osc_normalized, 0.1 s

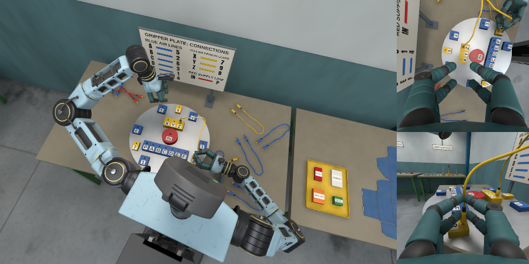R 317 50 941, 0 100 0, 100 0 4, 0, tips 19 -4 130, 19 7 131, -19 13 131, -19 -9 131. L 424 267 1155, 12 -23 -97, -93 -36 -3, 23, tips 19 20 131, 19 -19 131, -19 -20 131, -19 19 131. Base. Camera -13 -27 1939, 41 11 -91, 39 -92 7

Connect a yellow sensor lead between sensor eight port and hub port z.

[0.000, -0.003, -0.011, 0.000, 0.000, 0.000, 1.00, 0.000, 0.000, 0.000, 0.000, 0.000, 0.000, 0.000, 0.000, 0.000, 0.000, 0.000, 0.000, 0.000, 0.000, 0.000, 0.000, 0.000, 0.000, 0.59, 0.000, 0.000, 0.000, 0.000, 0.000, 0.000, 0.000, 0.000, 0.000, 0.000, 0.000, 0.000, 0.000, 0.000, 0.000]
